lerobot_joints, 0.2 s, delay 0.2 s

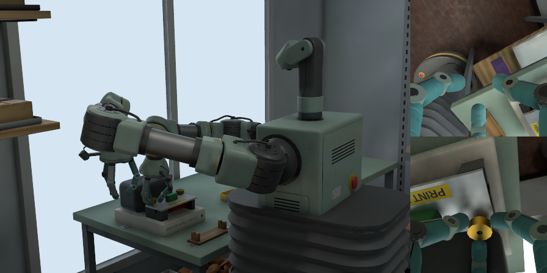R joints 84 6 -78 78 -155 126 166, 571 8 106, 19 -9 -98, 76 64 9, 29, tips 0 -21 145, 20 12 146, -20 12 146. L joints 111 40 -103 97 -109 108 15, 510 216 196, 0 0 -100, 99 -11 0, 36, tips 0 26 147, 22 -13 146, -22 -13 147. Torso joints 305. Base. Camera -576 1279 658, 58 -79 -20, -81 -59 -3
{"right_j1.pos": 84.0, "right_j2.pos": 5.7, "right_j3.pos": -78.2, "right_j4.pos": 78.5, "right_j5.pos": -155.0, "right_j6.pos": 125.6, "right_j7.pos": 165.6, "right_grip.pos": 20, "right_thumb_x.pos": 0.0, "right_thumb_y.pos": -20.7, "right_thumb_z.pos": 145.2, "right_index_x.pos": 19.5, "right_index_y.pos": 12.0, "right_index_z.pos": 145.6, "right_middle_x.pos": -20.2, "right_middle_y.pos": 12.5, "right_middle_z.pos": 146.4, "left_j1.pos": 111.0, "left_j2.pos": 39.7, "left_j3.pos": -102.6, "left_j4.pos": 96.8, "left_j5.pos": -108.6, "left_j6.pos": 108.2, "left_j7.pos": 14.5, "left_grip.pos": 25, "left_thumb_x.pos": 0.0, "left_thumb_y.pos": 26.0, "left_thumb_z.pos": 146.6, "left_index_x.pos": 22.0, "left_index_y.pos": -13.0, "left_index_z.pos": 146.2, "left_middle_x.pos": -22.4, "left_middle_y.pos": -13.1, "left_middle_z.pos": 146.9, "t1.pos": 305.0, "forward.pos": 0.0, "left.pos": 0.0, "turn_left.pos": 0.0}

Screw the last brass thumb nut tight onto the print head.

{"right_j1.pos": 91.9, "right_j2.pos": 6.4, "right_j3.pos": -89.9, "right_j4.pos": 78.5, "right_j5.pos": -137.2, "right_j6.pos": 112.6, "right_j7.pos": 114.4, "right_grip.pos": 22, "right_thumb_x.pos": 0.0, "right_thumb_y.pos": -23.8, "right_thumb_z.pos": 146.2, "right_index_x.pos": 20.5, "right_index_y.pos": 12.0, "right_index_z.pos": 146.5, "right_middle_x.pos": -20.4, "right_middle_y.pos": 12.5, "right_middle_z.pos": 146.3, "left_j1.pos": 110.9, "left_j2.pos": 39.7, "left_j3.pos": -102.4, "left_j4.pos": 96.8, "left_j5.pos": -108.8, "left_j6.pos": 108.4, "left_j7.pos": 14.4, "left_grip.pos": 25, "left_thumb_x.pos": 0.0, "left_thumb_y.pos": 25.9, "left_thumb_z.pos": 146.6, "left_index_x.pos": 22.1, "left_index_y.pos": -12.9, "left_index_z.pos": 146.2, "left_middle_x.pos": -22.7, "left_middle_y.pos": -13.3, "left_middle_z.pos": 147.0, "t1.pos": 304.6, "forward.pos": 0.0, "left.pos": -0.1, "turn_left.pos": 0.0}
